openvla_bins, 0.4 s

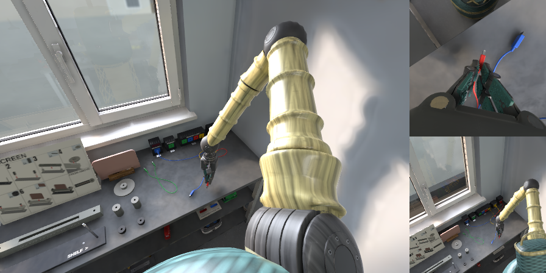R 25 229 939, 1 83 55, -94 -18 28, 8. Camera 845, 0 -75 -66

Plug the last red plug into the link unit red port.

125 96 138 174 186 146 0
